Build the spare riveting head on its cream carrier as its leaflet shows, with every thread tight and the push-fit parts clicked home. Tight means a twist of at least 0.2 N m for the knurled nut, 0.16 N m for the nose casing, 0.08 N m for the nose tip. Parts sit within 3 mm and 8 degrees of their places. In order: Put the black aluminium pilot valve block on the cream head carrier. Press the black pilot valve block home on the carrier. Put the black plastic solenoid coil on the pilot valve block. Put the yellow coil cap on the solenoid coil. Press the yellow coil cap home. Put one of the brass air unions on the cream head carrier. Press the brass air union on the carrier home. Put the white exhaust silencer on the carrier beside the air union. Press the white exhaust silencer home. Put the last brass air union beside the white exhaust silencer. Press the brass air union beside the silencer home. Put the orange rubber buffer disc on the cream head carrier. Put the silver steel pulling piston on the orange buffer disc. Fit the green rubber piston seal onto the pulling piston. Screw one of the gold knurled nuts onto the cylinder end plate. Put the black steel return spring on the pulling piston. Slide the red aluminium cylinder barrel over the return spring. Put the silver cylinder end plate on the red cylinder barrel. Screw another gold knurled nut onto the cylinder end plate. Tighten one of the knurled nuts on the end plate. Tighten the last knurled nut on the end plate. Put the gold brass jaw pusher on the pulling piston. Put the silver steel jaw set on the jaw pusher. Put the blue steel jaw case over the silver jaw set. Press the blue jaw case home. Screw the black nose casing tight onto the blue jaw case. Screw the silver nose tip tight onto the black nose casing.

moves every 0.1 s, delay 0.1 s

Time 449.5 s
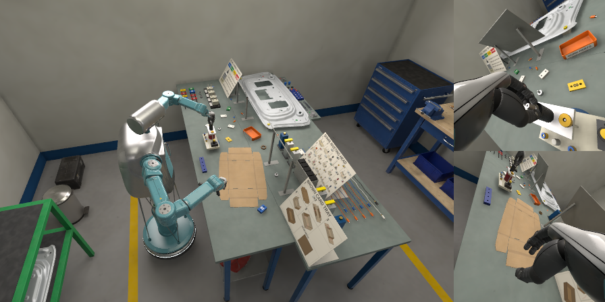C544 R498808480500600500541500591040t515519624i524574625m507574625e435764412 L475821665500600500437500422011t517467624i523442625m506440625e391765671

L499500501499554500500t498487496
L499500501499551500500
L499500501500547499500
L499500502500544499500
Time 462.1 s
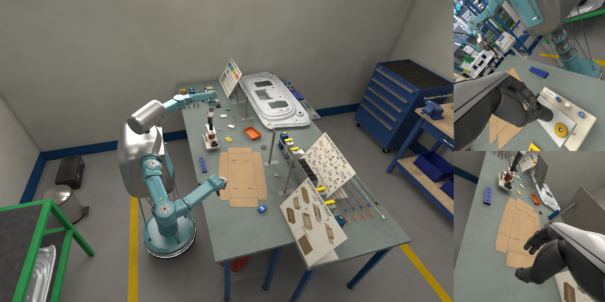C544 R498808481500600500541500591040t515519624i524574625m507574625e435764413 L475821666500600500505500600013t516467624i523440624m507438624e418767659

Lt500501500i500498500m500498500
Lt500501500i500497500m500497500
L501500500500498500500t500502500i500497500
L500500500500483500500i500499500m500499500
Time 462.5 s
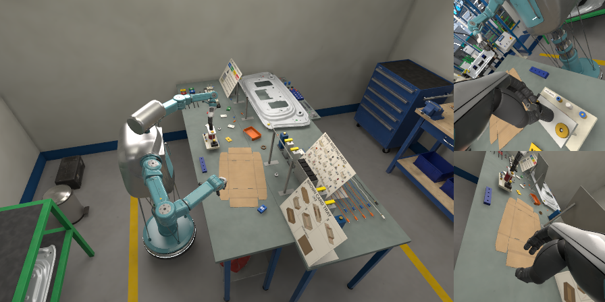C544 R498808481500600500541500591040t515519624i524574625m507574625e435764412 L475821665500600500504500600019t516469624i523437624m507435624e418767659

L500501501500463500500t499501500
L498500501500452500500e441496529
L498499500500449499500t499502500i500499500
L499500500500448499500t500502500m500499500
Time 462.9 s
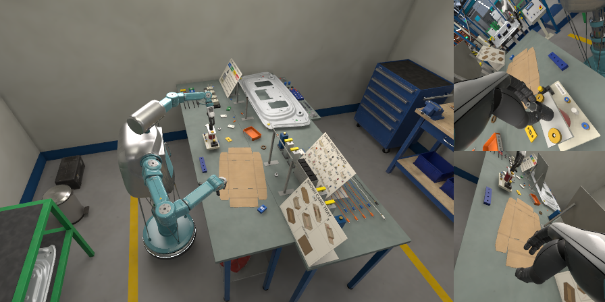C544 R498808481500600500541500591040t515519624i524574625m507574625e435764413 L475821666500600501446499584020t515471624i523437624m507435624e398766670

L500500500499448499500i500498501
L500500500499451499500t500501500i500498501m500499501
L500500500499456499500
L500499499499459499500t500501500i500499500
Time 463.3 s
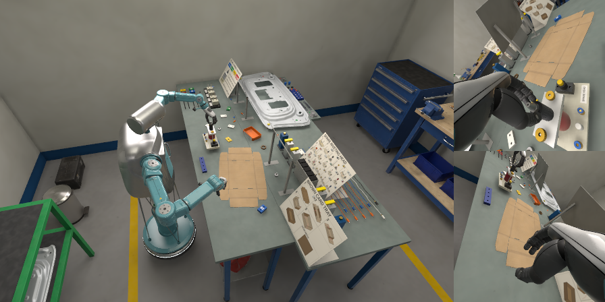C544 R498808481500600500541500591040t515519624i524574625m507574625e435764413 L475821666499600501405499530023t515472624i523434625m507434625e382764673

L500500499500460499500
L500500499500460499500t500500501i500501500m499501500e496495501
L500500501500471499500t500496500i500504500m499505500
L501500501500486499500t500495500m500505500
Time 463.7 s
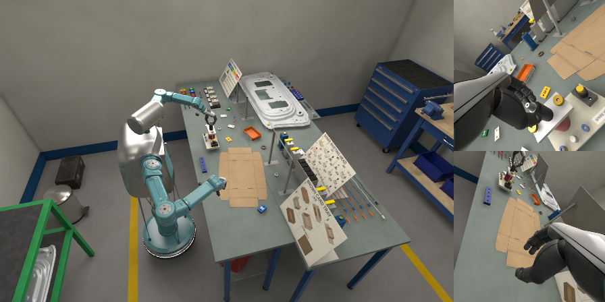C544 R498808481500600500541500591040t515519624i524574625m507574625e435764413 L475821665500600500402500479022t515472625i523435625m506435625e380762673

Lt500495500i500504500m500505500
L500501500t500501500i500504500m500500499
Li500504500m500500499
Li500505500
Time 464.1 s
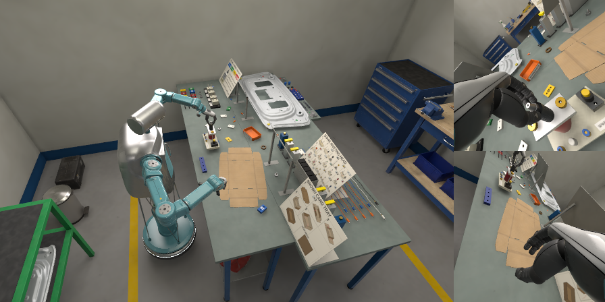C544 R498808481500600500541500591040t515519624i524574625m507574625e435764413 L475821665501600500403501475018t515471625i524440626m506437625e380762673

Lt501490498i500503499m500505499
Lt502479494i499507497m500510497
L499501500500508501500t503471489i498512494m499514494
L499501500500519501500m499515493
L500501500499526501500t502472489i497514495m499516493
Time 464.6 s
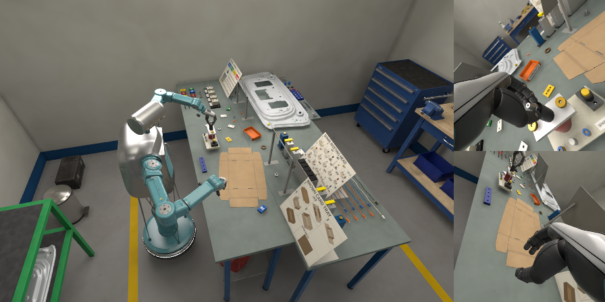C544 R498808481500600500541500591040t515519624i524574625m507574625e435764413 L475821666500600501401500483014t516468624i525440625m506437625e380762673

L500501499499528500500t502473489
L500501498500528500500i497515494
L500501497500528501500
L499501497500528501500i497514495m500513494
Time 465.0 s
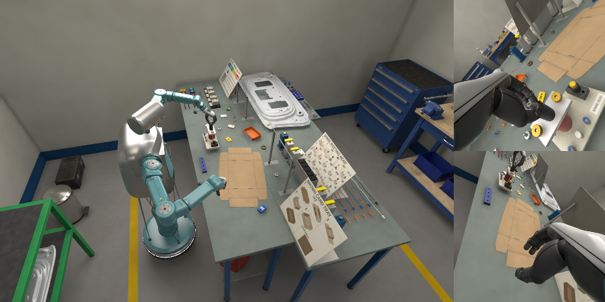C544 R498808481500600500541500591040t515519624i524574625m507574625e435764413 L475821666501600501402501522013t517467624i525439626m505440625e381763673

L499501496500529501500
L498501495500529501500
L499501496500529501500t504474489i497519493m500502499
L499501496500529502500m500500501
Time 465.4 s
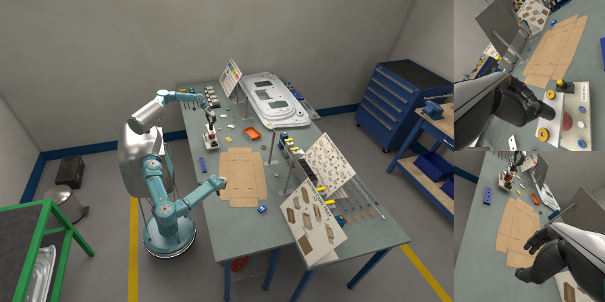C544 R498808481500600500541500591040t515519624i524574625m507574625e435764413 L475821667502600501418501558005t513464623i524437626m505450620e388765672

L498501496500529502500e527501493
L498501496500528502500e529500492
L498501496500528502500t508474489i495519493m500502500
L498501497501529502500
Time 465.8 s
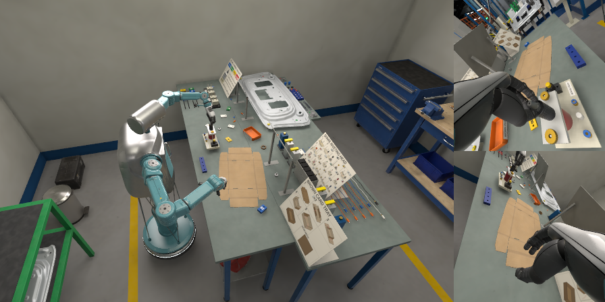C544 R498809481500600500541500591040t515519624i524574625m507574625e435764413 L476821666501600500447501585004t511463623i525438626m505450621e400766669

L497501497501529501500
L497502497500521501500t508476490i496521492m501500500
Lt508477491i497519493m501499501
Lt508478492i498518494m501498502
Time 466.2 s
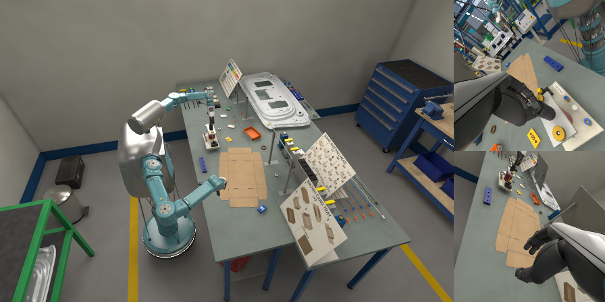C544 R498808481500600500541500591040t515519624i524574625m507574625e435764413 L476821666502600499478501597004t512463623i523438626m506450621e409767665

Lt508479492i498517494m500497502
Lt507480492i497516494m500496502
Lt505487496i498510497m500498502
L496501498501500502500t501497499i499502499m500499500
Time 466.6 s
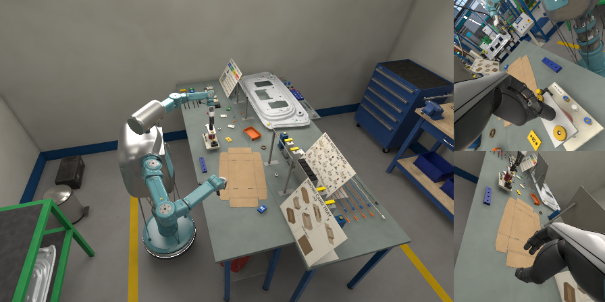C544 R498808481500600500541500591040t515519624i524574625m507574625e435764413 L476821666502600499478501598005t512464624i525438627m506450621e409766665

Lt500501500i500499500
Lt500501500i500498500m500498500
Lt501501500i500497500m501497501
Lt501501500i500497500m501495502
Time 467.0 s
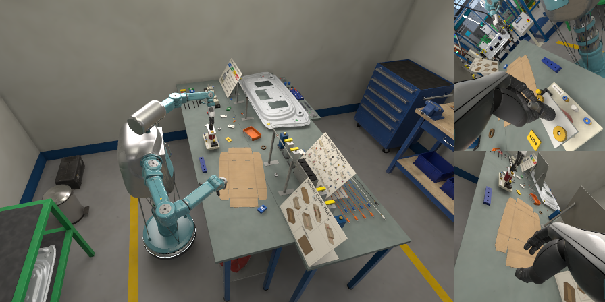C544 R498808481500600500541500591040t515519624i524574625m507574625e435764412 L476821666501600500478500598008t511467624i525436626m505451620e409766665

L496501500500494501500t502506500i500495500m501487503
L496501500500474501500t503508500m501481505
L496501499500456501500t503506500i499499499m501479506e451495520
L497500500500448500500t502502500m500484504e448492518
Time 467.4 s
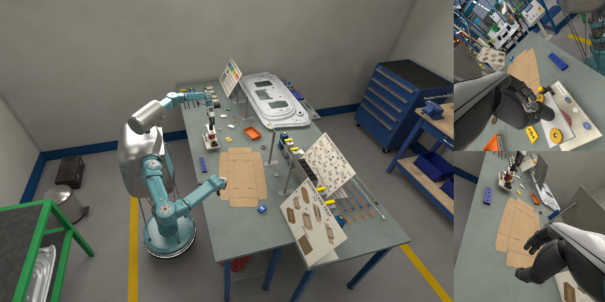C544 R498808481500600500541500591040t515519624i524574625m507574625e435764413 L475821666500600501448499585026t514474624i524432626m507434624e398766669

L500500500500448500500m500495501
L501500499499451499500m500503500
L500499499499456499500i500501500m500503499
L500499499499469499500t500496500i500505500m500506500
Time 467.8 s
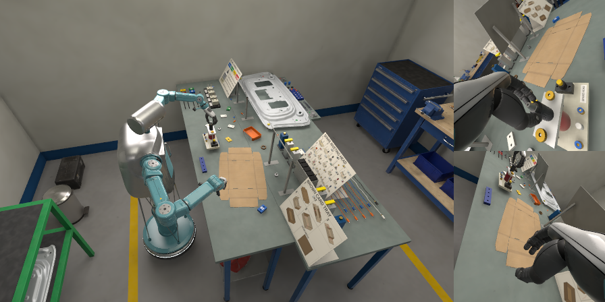C544 R498808481500600500541500591040t515519624i524574625m507574625e435764413 L475821666499600500405499532027t515474624i524433625m507430625e382763673

L501500499500485499500m500505500
Lt500496500i500505500m500505500
Lt500497500i500505500m500506500
Lt500497500i500506500m500505500
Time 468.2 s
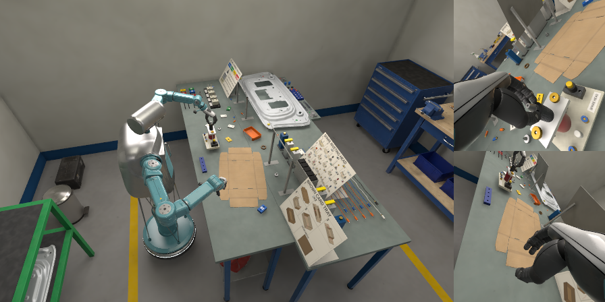C544 R498808481500600500541500591040t515519624i524574625m507574625e435764413 L475821665500600500402500519018t515470624i524439626m507436626e381763673

Lt500499500i500501500m500501500
Lt501489497i499505498m499506497
Lt502478492i498510495m499510494
L499501501500507500500t503473489i498513494m499514493
L499501501500518500500t502478492i498511496m500512495
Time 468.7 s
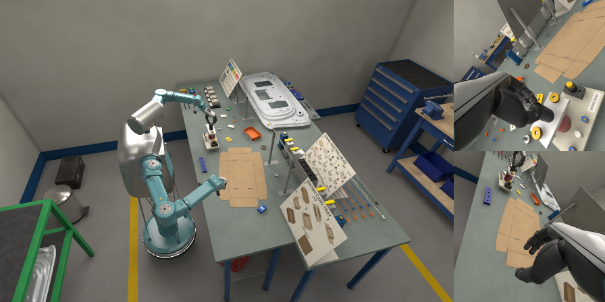C544 R498808481500600500541500591040t515519624i524574625m507574625e435764413 L475821665501600500403500522014t516467624i524440625m506437625e381763673

L499501500500525501500t501481493
L499501499500528501500t500479492i497514495m500513494
L499501498500529501500t499476491i497516494m500513494
L498501497500529501500t500475490i497517494e523501496
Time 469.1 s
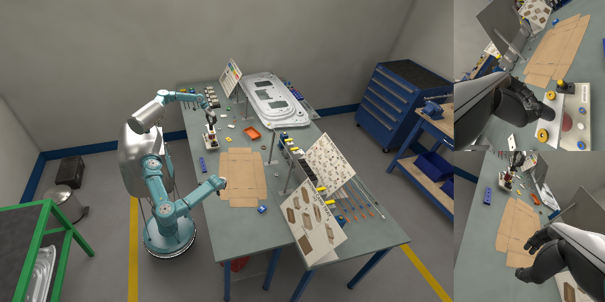C544 R498808481500600500541500591040t515519624i524574625m507574625e435764413 L476821666501600500417501556013t517467624i524439626m506440625e387765672

L497501496500529501500t501474489i498516494m500512494
L496501496501529501500
L496501495501529502500t498475490i498517494m500510495
L497501497501529502500
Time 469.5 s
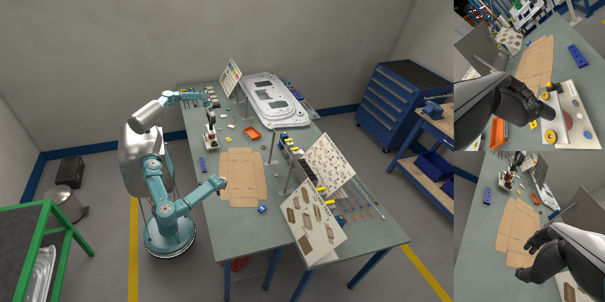C544 R498808481500600500541500591040t515519624i524574625m507574625e435764413 L476821666502600500445501584008t518466624i524438626m506448621e397765670

L497501497500529502500i497516494m500501499
L497501497501529502500
L497501498501522501500t499475489i497518493
L497501498501512501500t497475489m500499501
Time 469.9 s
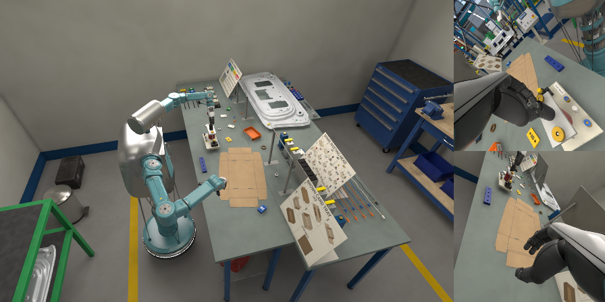C544 R498808481500600500541500591040t515519624i524574625m507574625e435764413 L476821666501600499479501598008t521466624i523437626m506449620e409767665

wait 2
Lt497482493i499513495
L497500499t499495498i500504499m500499500
Lt500501500i500499500
Lt500501500i499498500m500498500
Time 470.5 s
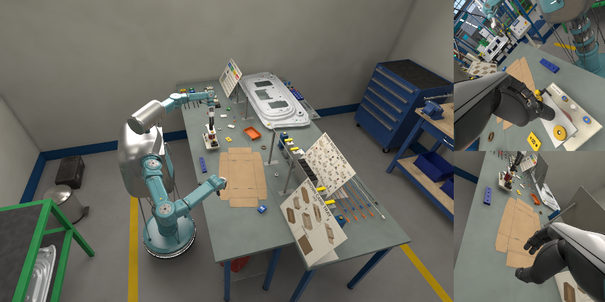C544 R498808481500600500541500591040t515519624i524574625m507574625e435764413 L476821666501600500482501598008t521467624i524437626m505450620e410767664

Lt500502500i499497500m500497501
L497500499500497501500t500502500i500497500m500496501
L497500499500482501500t498505500i500495500m501490503e478495511
L497500499500466501500t496504501i501497500m501485505
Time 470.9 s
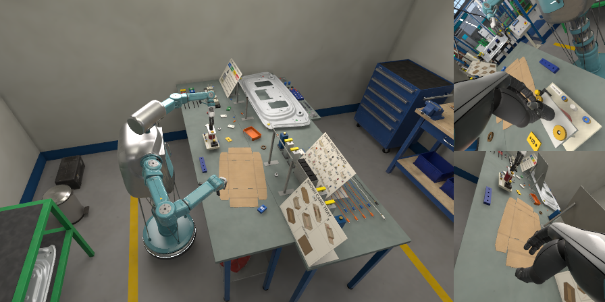C544 R498808481500600500541500591040t515519624i524574625m507574625e435764413 L476821666501600500478500598013t521469624i523434626m505449619e407766666

L497500499500458501500t496503500i501500499m502482506
L498501499500456500500t497501500m502483505
L500499500500456499500t498500500i500501500m501492502
L501500500500457499500m500497501
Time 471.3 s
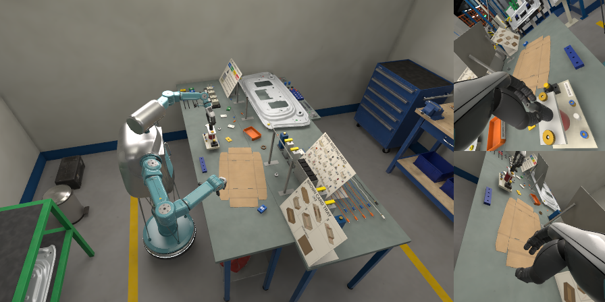C544 R498808481500600500541500591040t515519624i524574625m507574625e435764413 L475821666499600501427499569027t517473624i524433625m507429626e389764672

L500499500499458499500t499500500m499504500
L500499499499460499500t499498500i500502500m499503500
L500499499499473499500t499495500i500506500m500506500
L501501500500488499500m500506500
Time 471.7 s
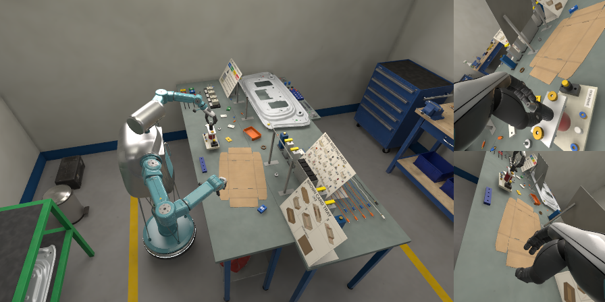C544 R498808481500600500541500591040t515519624i524574625m507574625e435764413 L475821665500600500402500518024t515472624i524434626m506431626e380763673

Lt500496500i500506500m500506499
L500501500500500500500t500501500i500506500m500506499
Lm500503500
Lt501491497i499505498m500505498
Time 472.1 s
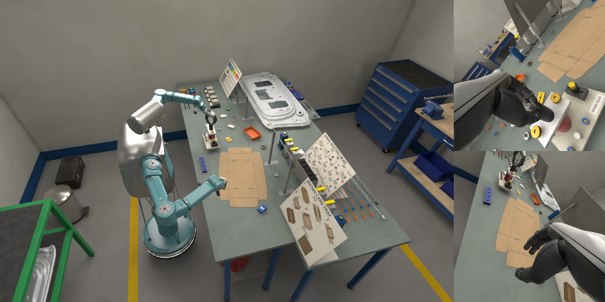C544 R498808481500600500541500591040t515519624i524574625m507574625e435764413 L475821665501600500401501513017t515470625i524440626m506437626e380763673

Lt502480494i498509496m499509496
L499502500500501501500t503471489i497513494m499514493
L499501500500509501500e504497500
L499501501500520501500i498514494m500515493
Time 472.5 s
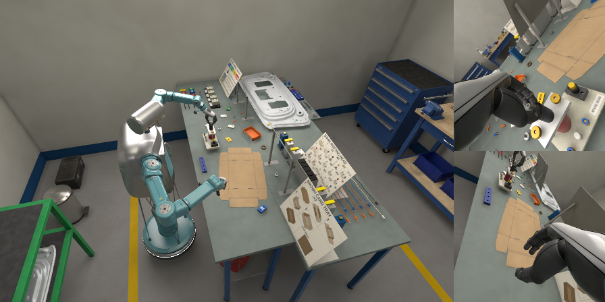C544 R498808480500600500541500591040t515519624i524574625m507574625e435764413 L475821665501600500402500517013t516467624i523441626m506437626e381763673

L499502500500526501500i498515494
L499502499500528501500t499474490
L499501498500529501500
L498501497500529501500t493474489i497516494
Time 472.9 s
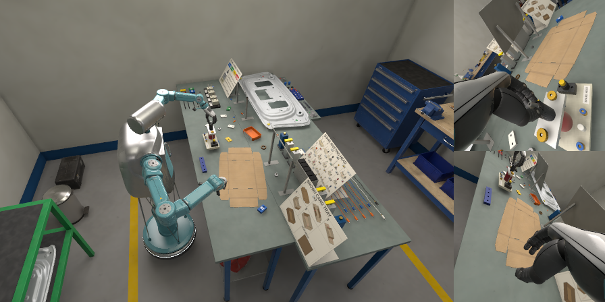C544 R498808481500600500541500591040t515519624i524574625m507574625e435764413 L476821666501600500417501556012t525467624i525439626m506440625e386763673

L497501496500529501500t495473489
L497501496500530501500
L496501495500530502500
L496501496501530502500t488475490m500508495e529500490
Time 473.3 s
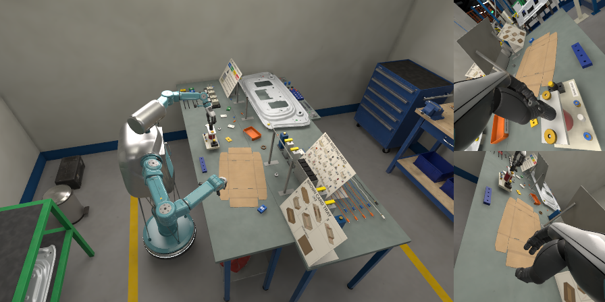C544 R498808481500600500541500591040t515519624i524574625m507574625e435764413 L476821666501600500442501581007t528465623i524439626m506446623e396765670

L498501498501530501500t491476489e531499488
L497501498501529501500
L497501499501520501500
hold
